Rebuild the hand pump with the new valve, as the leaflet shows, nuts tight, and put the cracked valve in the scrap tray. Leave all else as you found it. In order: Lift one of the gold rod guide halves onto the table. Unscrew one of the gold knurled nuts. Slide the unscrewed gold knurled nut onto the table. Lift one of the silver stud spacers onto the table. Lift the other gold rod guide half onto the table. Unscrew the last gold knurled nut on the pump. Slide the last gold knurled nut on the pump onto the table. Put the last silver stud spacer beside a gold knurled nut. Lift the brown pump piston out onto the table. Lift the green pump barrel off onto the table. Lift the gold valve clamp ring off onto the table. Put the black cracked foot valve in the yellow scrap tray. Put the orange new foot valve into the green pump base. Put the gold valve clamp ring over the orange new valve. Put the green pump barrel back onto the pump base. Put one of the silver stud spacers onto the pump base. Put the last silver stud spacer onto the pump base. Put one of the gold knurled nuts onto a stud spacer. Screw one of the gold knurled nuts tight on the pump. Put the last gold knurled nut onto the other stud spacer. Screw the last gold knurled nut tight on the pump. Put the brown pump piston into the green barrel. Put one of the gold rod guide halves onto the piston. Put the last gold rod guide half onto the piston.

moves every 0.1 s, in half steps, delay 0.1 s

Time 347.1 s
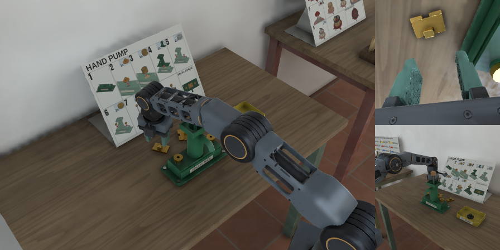C544 R471738476506599513593499463047e530672414

R494528502506494500500
hold
hold
hold
R502508506500500500495
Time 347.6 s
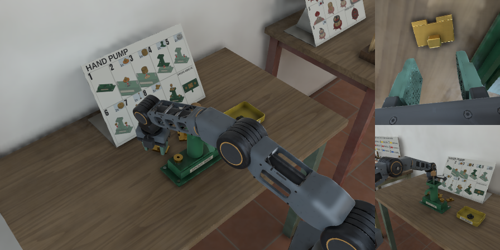C544 R470743476505599516594500466047e529674414

R505516509
R506522511
R505522513
R504522511
R503518509
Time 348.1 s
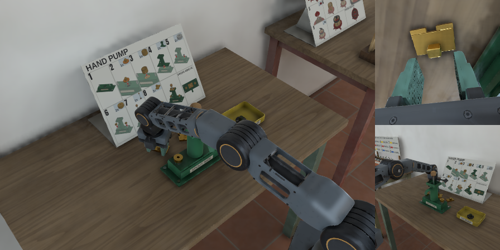C544 R471748479506599516594500466042e529679415

R502510506
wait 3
R500500500500500500460
R500500500500500500460
R500500500500500500460
hold
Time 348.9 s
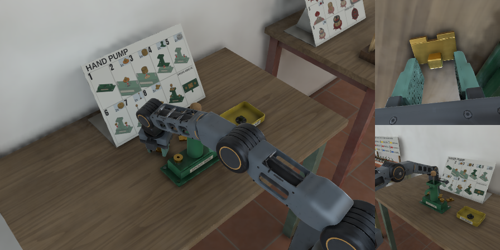C544 R472750480506599516594500466042e529680416

R500500500500500500462
hold
hold
hold
R502490499
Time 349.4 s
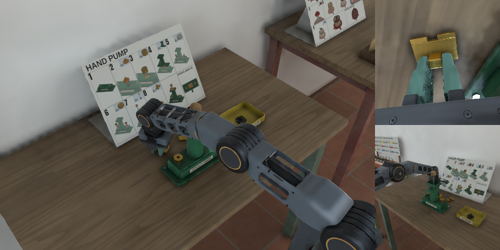C544 R472750480506599516594500466015e529680416

R501472497502502499500
R503440497501508497500
R507410491502518495500
R514388486502526495500
R516380484502528493500
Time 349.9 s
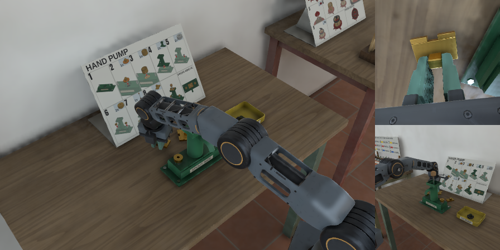C544 R473736479509598517591499458015e530670414

R517378483502530493500
R520384480501530491500
R531392468503532490500
R548416451501532491500
R562444442501530491500
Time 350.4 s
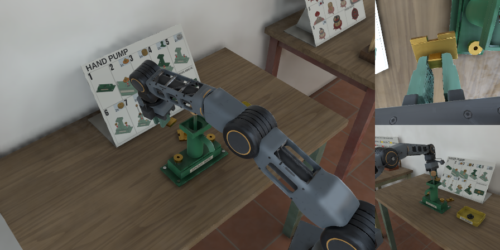C544 R481705471521597515574494433015e534654408

R570476441500526494500
R563502461500518494500
R548512491
R529510509
R512506509
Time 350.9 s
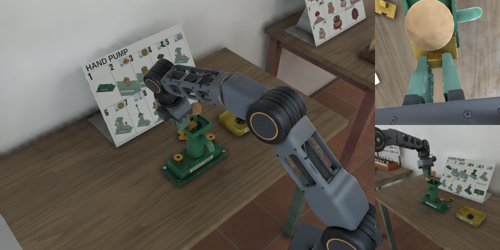C544 R494704463527596512564491424015e543640402

hold
hold
hold
R502500499
R504502499
R504506501498502501500
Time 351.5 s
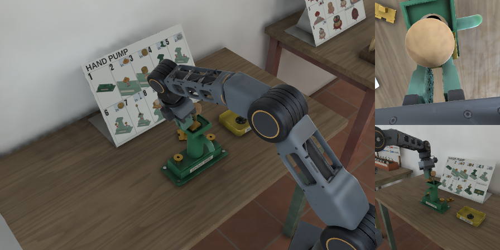C544 R495705464527596512565491424015e543639402

R503508501
R498508501500500500500
R494504500
R494502500501500504500
R498500501500500511500
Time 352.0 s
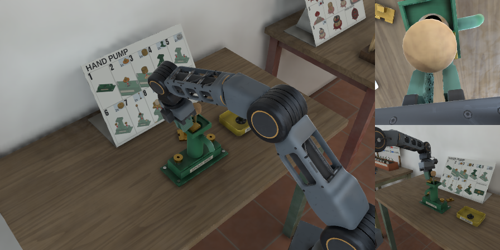C544 R494706464526596511564491424015e542640403

R500502500500500517500
R500502500500500519500
R500504500502500516500
R502506499
R502508499499500503500
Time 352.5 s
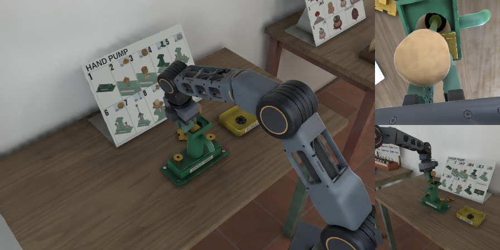C544 R495707464513598511565500424015e547636401

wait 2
R500502500500500500527
R500500500
hold
R500498500
hold
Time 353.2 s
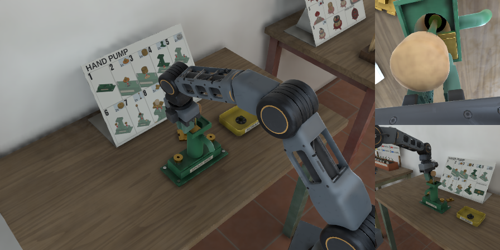C544 R495708464513599511565500424027e547636402

R499494498
R494480496
R485466495500498500500
R463460504500484500500
R441460519500466500500
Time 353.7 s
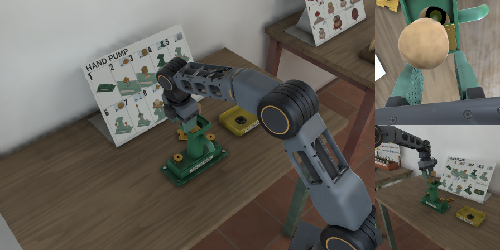C544 R491701463512599512568500426042e546636401

R446472532500436500500
R467486539500410500500
R487494541502396499500
R494498538502394499500
R499498534500396500500
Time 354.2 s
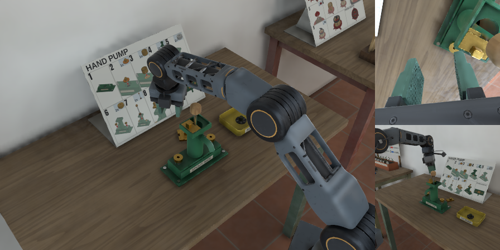C544 R483697473501599517600500495042e543642405

R504498535500396500500
R506500534502394499500
R505502532502394499500
R508504533500394500500
R508510535500396500500
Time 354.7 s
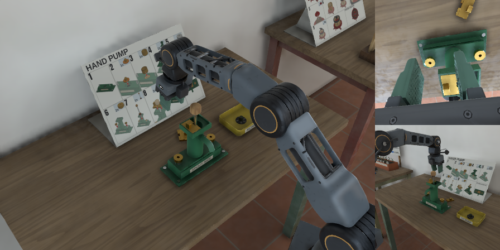C544 R484697481487599510562500578042e545645412

R513526538500396500500
R519546542500398500500
R529574547500414500500
R536598547501440502500
R539614544503466501500
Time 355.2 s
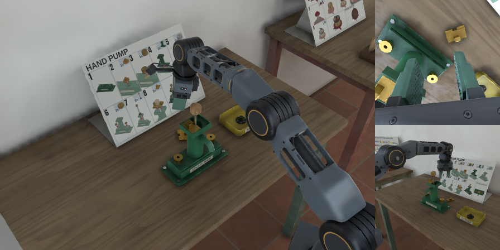C544 R491712492483598497487501599042e546661423

R537616538502486499500
R535614534
R535608532
R528584524
R519556517
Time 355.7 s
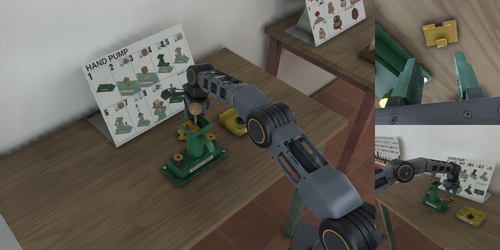C544 R499740501483599496481500598042e548676430

R507526508
R501508504
R500500500
hold
R500500500
R496506499
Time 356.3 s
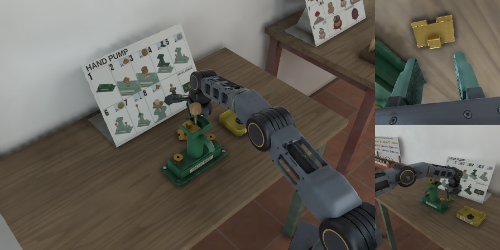C544 R500744502483599497481500598042e549678431

R491514499
R489520498
R486522496
R488522496500502500500
R489518498
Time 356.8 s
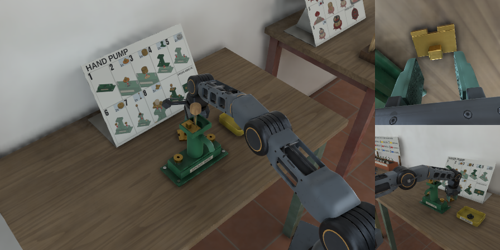C544 R498749502483599497482500598042e547683431

R494510500
hold
hold
hold
R500500500501500502460
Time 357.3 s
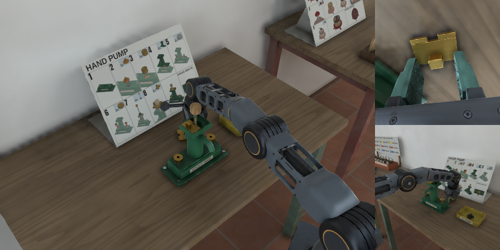C544 R497750502483599497482500598042e547686431

R500500500501500502460
R502500499500500500460
hold
R500500500500500500464
hold
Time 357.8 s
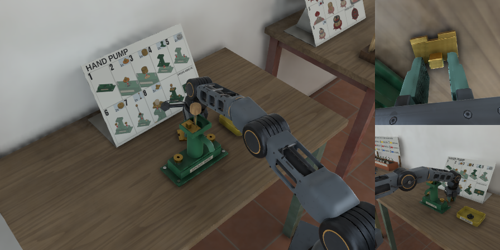C544 R497750501483598497482500598018e547684431

hold
hold
R500490500
R501470497500498500500
R504438494501490502500
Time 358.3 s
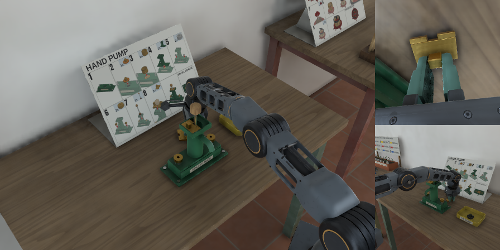C544 R497748501483598497482500598015e547682431

R509408488501482504500
R512388485502476506500
R513380483503472508500
R514378480503470508500
R517380477503470508500
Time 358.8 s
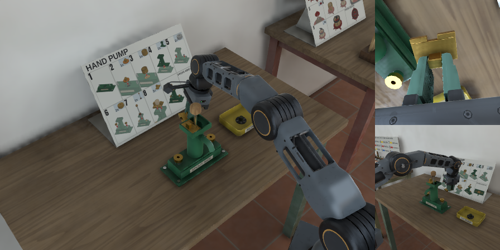C544 R500720497478598495461496592015e551661426

R529394462501468508500
R546420443500468506500
R553450428500470506500
R548480419500474506500
R530502430499482504500
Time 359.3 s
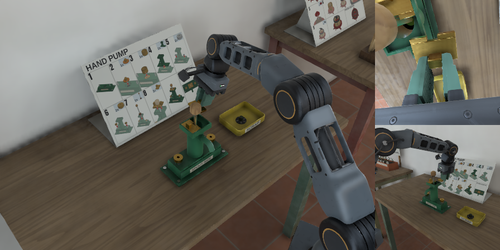C544 R510702482474596490439491578015e561637414

R502512453
R487512475498496501500
hold
R497500499500500500500
R500498500
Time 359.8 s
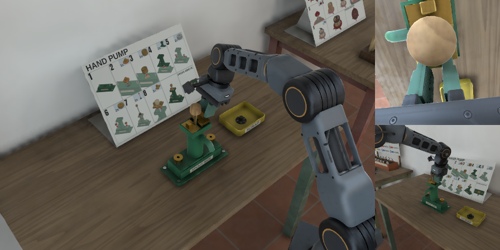C544 R510704476473596489435491576015e561634410

hold
hold
R500502500
R498504501
R496508501
R498508501
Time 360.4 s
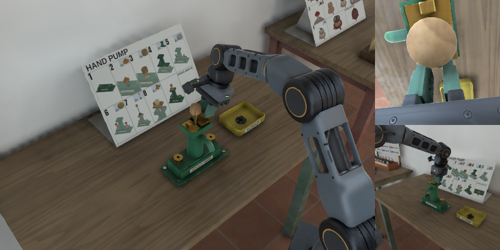C544 R510705476474596489436491576015e561634410

R502508499
R506504500
R506502500501500496500
R502500499500500487500
R502502499500498481500
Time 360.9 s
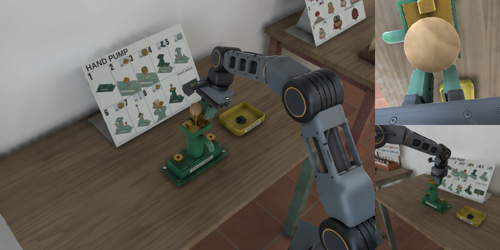C544 R510707476475596489436492576015e560635410

R501502497500500481500
R500504500499500485500
R500508500499500492500
R500510500
hold
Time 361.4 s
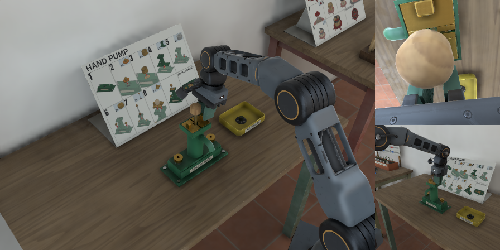C544 R510708476487599489435500576015e558637411

hold
R500502500502500499540
R500502500502500499540
R500500500500500500540
R500500500499500498540
R500498500500500500540
R500496500502500499540
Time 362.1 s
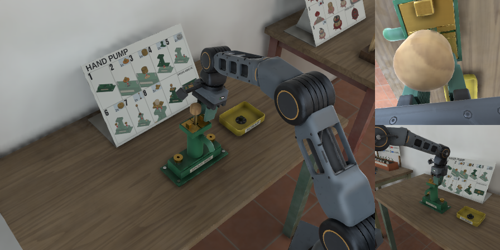C544 R510708476487599489435500576032e558637411

R504482505502500499540
R510468509500500500540
R527450522500500500539
R543440538
R556434550
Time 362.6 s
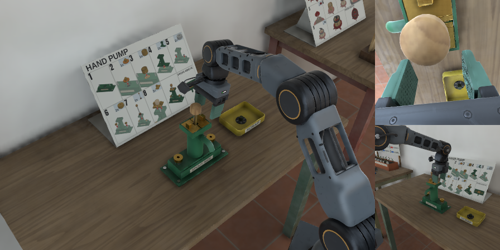C544 R513700479487599489435500576069e560636412

R561438553498500501500
R551452543
R534468530
R515484514
hold
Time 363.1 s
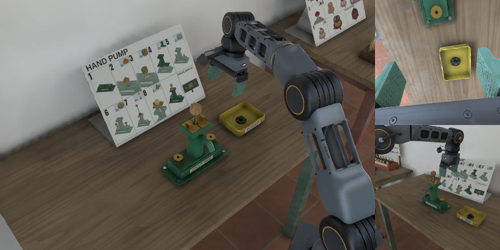C544 R525687490487598489435500576094e564639417

R500500500
hold
hold
hold
hold
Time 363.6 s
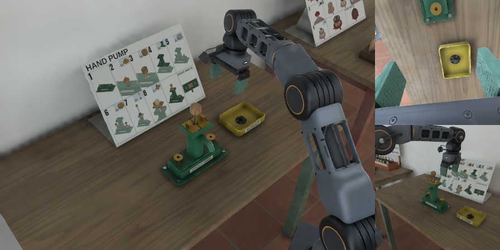C544 R526687490487599489435500576094e564639417

hold
hold
hold
hold
hold
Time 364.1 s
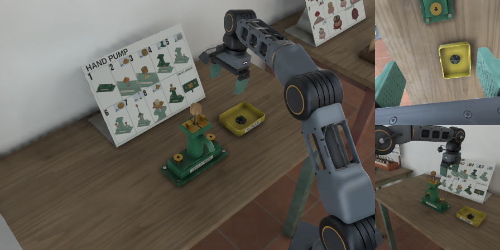C544 R526687490487599489435500576094e564639417

done
